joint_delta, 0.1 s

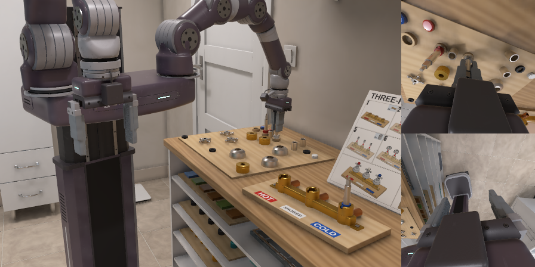R joints 4 9 19 121 0 30 -4, 358 -206 260, 0 0 -100, 0 -100 0, 94. L joints 90 59 20 69 0 32 -7, 61 658 61, 0 -1 -100, 99 -13 0, 14. Torso joints 846. Base. Camera 1023 -536 491, -73 62 -29, 65 76 -1

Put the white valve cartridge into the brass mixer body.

L501500500499500500499486 B500500500
